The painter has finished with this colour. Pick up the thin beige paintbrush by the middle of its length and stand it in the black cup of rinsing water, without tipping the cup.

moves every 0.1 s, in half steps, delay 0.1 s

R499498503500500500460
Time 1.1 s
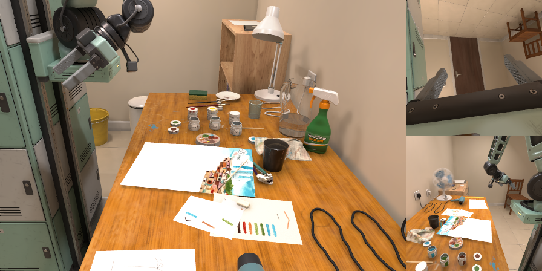C526 R421547414430558458554505416110e437439471

R513504505500500500460
R536512509500500500460
R568524513501498497460
R594534518501496497460
R609542523502494495500
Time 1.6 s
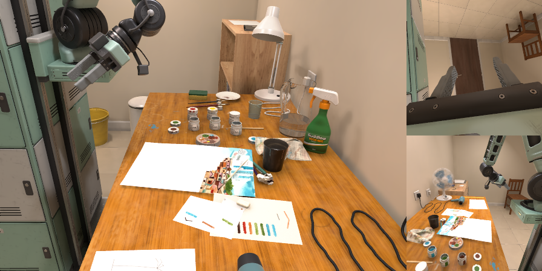C526 R430551415431558457555504417070e442440470

R614546525503492492500
R614546525506490489500
R613548523506490489500
R613550523506488489500
R613552523506488489500
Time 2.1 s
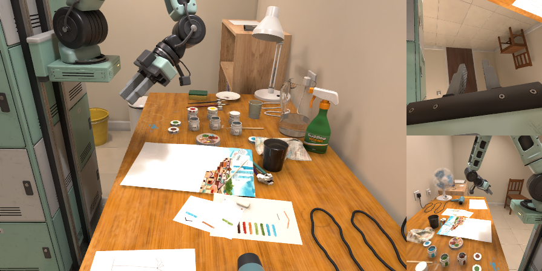C526 R459562420438564455561504421031e458449469

R611552524508488488500
R608554521508488488500
R609556523508488488500e548546491
R609558523508486488500
R609560523510486487500
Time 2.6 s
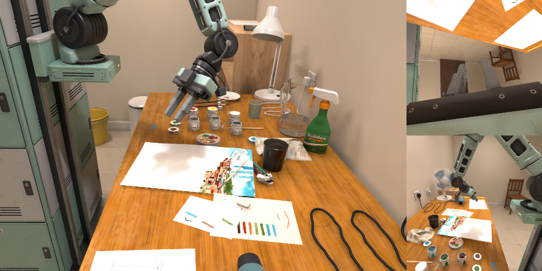C526 R486576425449572454569502428031e472460469

R606564522510486487500
R603568520512486487500
R600572522512486487500
R595578522512484487500
R591586521514482486500
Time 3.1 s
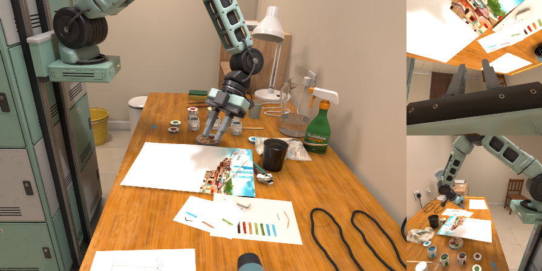C526 R512593430462581455577501436031e484474467

R573586515513484488500
R552578511510490492500
R531564507
R515546505501498497500
R503528503
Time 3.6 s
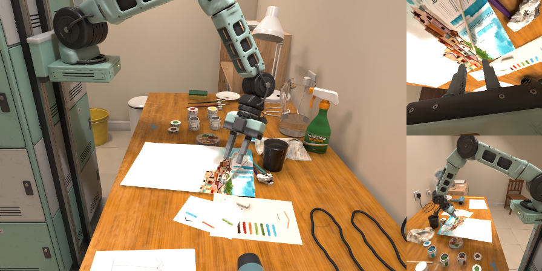C526 R527612433471586459583501444031e493491465

hold
hold
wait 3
R498496501
R496494502
hold
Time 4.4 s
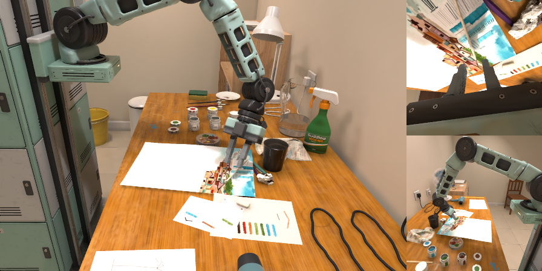C526 R527614433472586458583500444031e495494465

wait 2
R499498503
R499502503
R501508502
R501510502
R502510504
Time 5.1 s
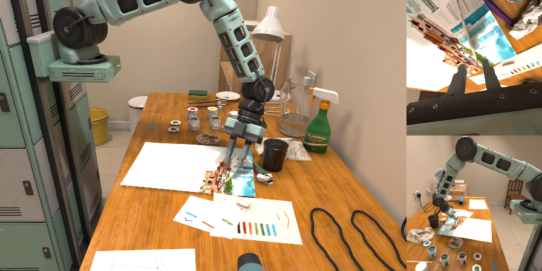C526 R527615434472586458583500444031e495494466

R500508504498500501500
R499508503
R499508503498500501500
R498510501498500501500
R499510503496500502500
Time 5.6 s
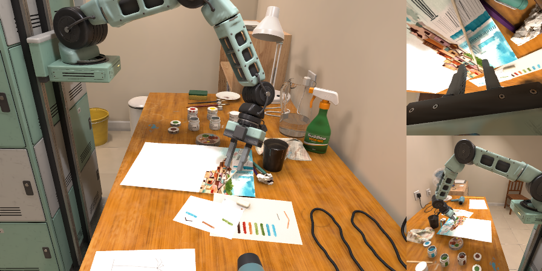C526 R527618434471586458583500444031e496497466

R499510503
R501508502
R500508500e503510497
R498510501e502510495
R498512501e502512495
